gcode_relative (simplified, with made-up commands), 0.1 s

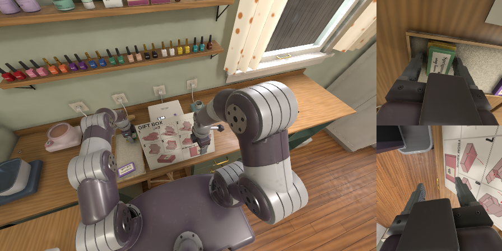R 291 -171 203, -1 0 -100, 100 8 -1, 70. L 576 202 24, 1 0 -100, -100 3 -1, 71. Base. Camera 12 -22 814, 55 -18 -81, -31 -95 0

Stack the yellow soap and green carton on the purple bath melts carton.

T2 G91 G1 X0.0 Y0.3 Z-0.1 A0.1 B0.1 C0.0 S63.4
